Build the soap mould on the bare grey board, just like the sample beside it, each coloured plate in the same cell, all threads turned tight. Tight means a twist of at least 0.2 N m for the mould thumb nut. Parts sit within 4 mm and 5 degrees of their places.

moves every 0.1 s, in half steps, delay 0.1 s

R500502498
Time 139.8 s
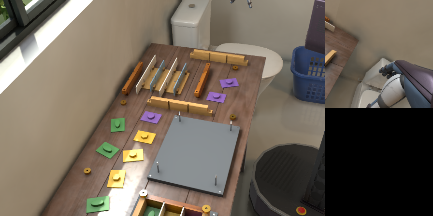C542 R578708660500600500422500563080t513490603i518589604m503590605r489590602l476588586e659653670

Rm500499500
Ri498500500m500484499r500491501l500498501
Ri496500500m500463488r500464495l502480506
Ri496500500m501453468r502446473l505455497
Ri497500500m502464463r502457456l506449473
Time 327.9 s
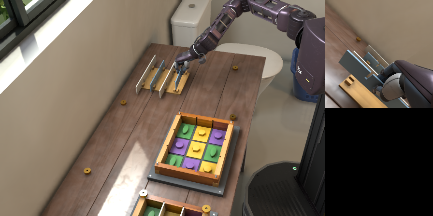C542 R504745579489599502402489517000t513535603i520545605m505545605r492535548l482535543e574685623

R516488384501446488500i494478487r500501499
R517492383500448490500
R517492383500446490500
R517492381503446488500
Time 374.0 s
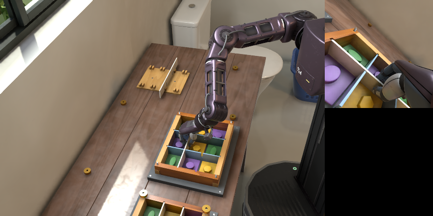C542 R506756485500600500405500531000t512534604i520545605m504545604r492535547l482535543e541681536

hold
hold
R502484499m500501500
R502454499t500498501r500500501l500500501
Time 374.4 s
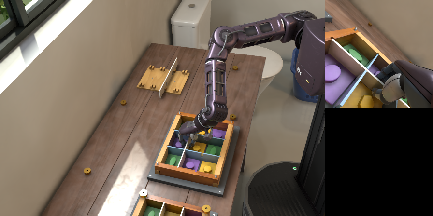C542 R506757485500600500405500531004t512532603i520549605m505548604r492535547l482535543e541681536

R500434518r500499503
R493432552501500502500t501498501r500499506l500498505e494434556
R488452583t501498501m500501501l500499503e493440579
R482476607501500502500i500501500e494456591
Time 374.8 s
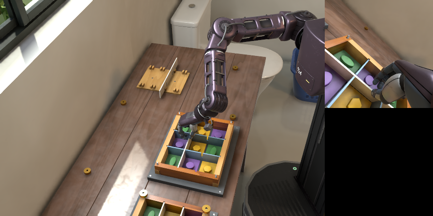C542 R505745491499600500405499531007t512530604i520549605m505549604r492534551l482533546e540670545

R481496619501500504500r500500502l500500501e497472602
R481502621503500505500r500500502l501499503e503480606
R483502621503500505500r500500502e509484605
R481500619e516486603
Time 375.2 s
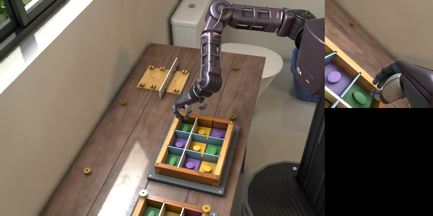C542 R502743511497600501405497531009t513528604i520550605m505550605r492534554l482533548e540667561

R483502619501500504500e523488600
R481502619501500504500e529492600
R483502619503500505500e536516612
R481500619503500505500e544536616
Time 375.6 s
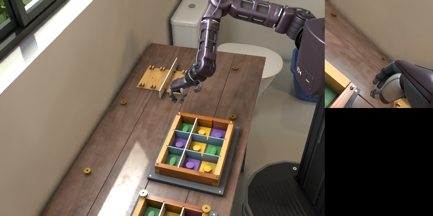C542 R498743539494600501405494531009t513528605i520550605m505550605r492534555l482532550e546667587

R481502619e552542614
R481502619501500504500e558540601
R483502621503502505500e565536594
R483502619502502507500e565530580
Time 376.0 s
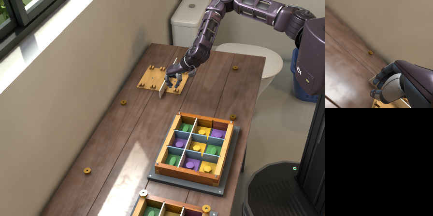C542 R494743563491600503405491531009t513528605i520550605m505550605r492534555l482532550e557676607

R482504617e562528567
R482504617501500504500
R485518601501500504500
R490536566
